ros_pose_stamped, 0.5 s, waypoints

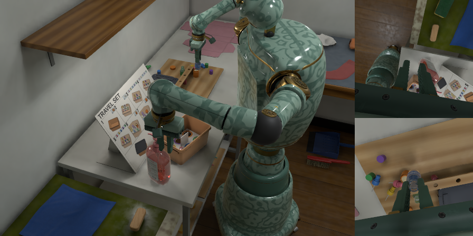R 233 -518 921, 0 1 -100, 50 87 1, 16. L 496 342 1116, -1 0 -100, 86 -52 -1, 18. Base. Camera 559 1159 1898, -10 -77 -63, -99 14 -2
right_pose: {position: {x: 0.2328, y: -0.5176, z: 0.9213}, orientation: {x: -0.257, y: -0.966, z: -0.003, w: 0.003}}
right_gripper: {position: 0.0163}
left_pose: {position: {x: 0.4962, y: 0.3417, z: 1.1159}, orientation: {x: -0.871, y: -0.491, z: 0.004, w: 0.005}}
left_gripper: {position: 0.0183}
base: {forward: 0.0000, left: 0.0000, turn_left: 0.000}

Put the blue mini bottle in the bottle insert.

right_pose: {position: {x: 0.3306, y: -0.4186, z: 0.9409}, orientation: {x: -0.255, y: -0.967, z: -0.005, w: 0.002}}
right_gripper: {position: 0.0000}
left_pose: {position: {x: 0.4963, y: 0.3416, z: 1.1160}, orientation: {x: -0.871, y: -0.491, z: 0.005, w: 0.005}}
base: {forward: 0.0002, left: -0.0002, turn_left: 0.001}
